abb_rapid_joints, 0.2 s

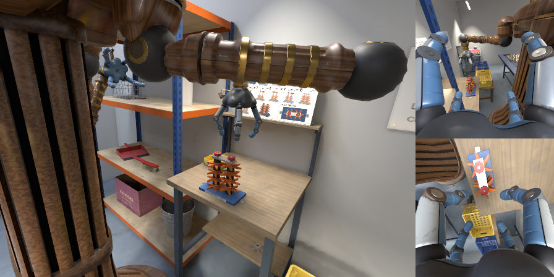R joints 67 86 -83 139 92 -98 129, 462 -259 306, 1 1 -100, 55 -83 0, 100, tips 0 -60 179, 60 0 179, 0 60 179, -59 0 179. L joints 89 30 -38 134 151 -97 106, 300 302 550, -6 -100 4, -74 7 67, 195, tips 0 110 179, 110 0 179, 0 -110 179, -110 0 179. Torso joints 400. Base. Camera -200 -653 495, 74 61 -28, 65 -76 4
T_ROB_R: MoveAbsJ [67.1,85.8,-82.6,139.4,92.3,-97.6,128.7], vmax, fine, tool0;
T_ROB_R: g_MoveTo 99.7;
T_ROB_R: Set_thumb [0.0,-59.8,179.0];
T_ROB_R: Set_index [59.7,0.0,178.8];
T_ROB_R: Set_middle [-0.2,59.6,179.3];
T_ROB_R: Set_ring [-59.2,0.2,179.1];
T_ROB_L: MoveAbsJ [89.1,30.2,-38.0,133.8,150.7,-96.9,106.0], vmax, fine, tool0;
T_ROB_L: g_MoveTo 195.4;
T_ROB_L: Set_thumb [0.0,109.7,178.8];
T_ROB_L: Set_index [109.8,0.0,178.8];
T_ROB_L: Set_middle [0.0,-109.7,178.9];
T_ROB_L: Set_ring [-109.8,0.0,178.8];
Set_torso [400.0];
Set_base [0.0,0.0,0.0];

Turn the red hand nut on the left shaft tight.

T_ROB_R: MoveAbsJ [69.5,89.2,-82.7,138.8,94.6,-95.3,126.2], vmax, fine, tool0;
T_ROB_R: g_MoveTo 100.3;
T_ROB_R: Set_thumb [0.0,-60.2,179.3];
T_ROB_R: Set_index [59.6,0.4,178.8];
T_ROB_R: Set_middle [-0.3,59.9,179.3];
T_ROB_R: Set_ring [-59.5,0.1,179.2];
T_ROB_L: MoveAbsJ [89.0,30.2,-38.0,133.8,150.6,-97.0,106.0], vmax, fine, tool0;
Set_base [-0.1,0.1,0.0];
